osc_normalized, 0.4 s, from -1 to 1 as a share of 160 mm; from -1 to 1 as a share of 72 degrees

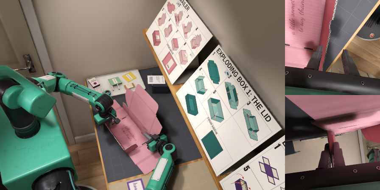R 579 97 40, -15 92 -36, -99 -16 1, 7. L 379 205 104, -2 0 -100, -99 -17 2, 43. Base. Camera 141 -590 1335, 32 56 -76, 89 -46 4

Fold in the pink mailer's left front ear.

[-0.002, 0.002, 0.001, 0.000, 0.000, 0.000, 1.00, -0.271, 0.301, -0.091, 0.006, -0.018, -0.001, 0.92, 0.000, 0.000, 0.000]
